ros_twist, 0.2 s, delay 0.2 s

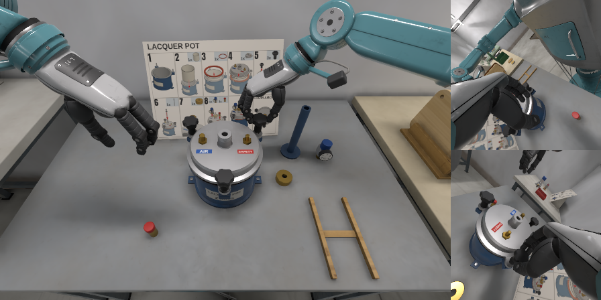R 557 -83 952, 0 0 -100, 4 100 0, 28, tips 16 23 124, 21 67 126, 4 66 125. L 400 162 1034, 0 0 -100, 18 98 0, 43, tips 16 -18 124, 22 -76 125, 4 -76 125. Base. Head 0 50. Camera 177 0 1281, 64 0 -77, 0 -100 0

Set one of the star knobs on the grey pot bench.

right_twist: {linear: {x: -0.004, y: 0.000, z: -0.001}, angular: {x: 0.02, y: -0.01, z: 1.48}}
right_gripper: {position: 0.013}
right_thumb: {thumb_x: 0.000, thumb_y: 0.000, thumb_z: 0.000}
right_index: {index_x: 0.000, index_y: 0.000, index_z: 0.000}
right_middle: {middle_x: 0.000, middle_y: 0.000, middle_z: 0.000}
left_twist: {linear: {x: 0.000, y: 0.000, z: 0.000}, angular: {x: 0.00, y: 0.00, z: 0.00}}
left_gripper: {position: 0.043}
left_thumb: {thumb_x: 0.000, thumb_y: 0.000, thumb_z: 0.000}
left_index: {index_x: 0.000, index_y: 0.000, index_z: 0.000}
left_middle: {middle_x: 0.000, middle_y: 0.000, middle_z: 0.000}
cmd_vel: {linear: {x: 0.000, y: 0.000}, angular: {z: 0.00}}
head: {pan: 0.00, tilt: 0.00}
